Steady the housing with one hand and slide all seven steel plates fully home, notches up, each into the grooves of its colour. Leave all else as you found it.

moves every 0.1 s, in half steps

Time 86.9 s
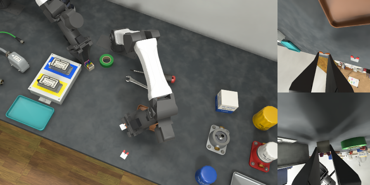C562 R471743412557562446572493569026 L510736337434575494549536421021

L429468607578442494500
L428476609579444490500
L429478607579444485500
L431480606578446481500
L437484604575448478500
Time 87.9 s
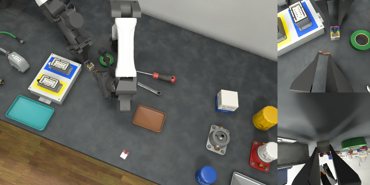C562 R471743412557562446572493569026 L478733391447573543579524556021

L470522591547472468500
L475526567529482480500
L477528545515490489500
L481526527507496496500
L487518519504498499500
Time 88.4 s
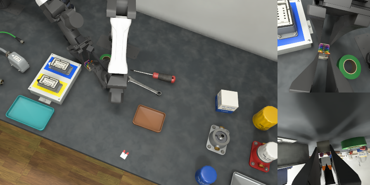C562 R471743412557562446572493569026 L473739404451570553574501568021

hold
hold
hold
L496506501
L494510502501498502500
L494510502
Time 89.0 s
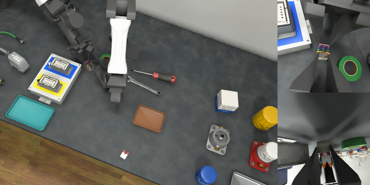C562 R471743412557562446572493569026 L473740405451569553573501568021

L496510501
L496510501
L496510501
L498510501
L496510501
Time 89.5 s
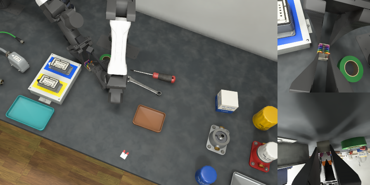C562 R471743412557562446572493569026 L473741405451569552573501568021

L496510501
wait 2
L498512501
L500514500500498500500
L500520500
L499524503499500498500
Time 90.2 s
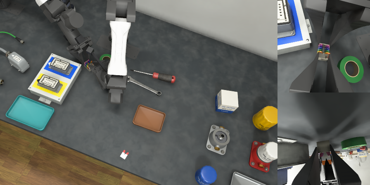C562 R471743412557562446572493569026 L473742405450569553573500569021

L499528504497500497500
L501526504496500495500
L501518504
hold
hold
L503512503499502496510
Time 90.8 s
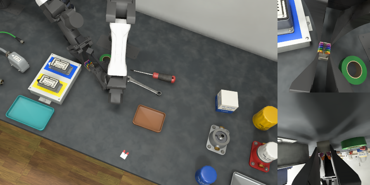C562 R471743412557562446572493569026 L473744405450570552572500569021

L503512503499502496508
hold
L501512502
L505500496497502499500
L515474487494504502500
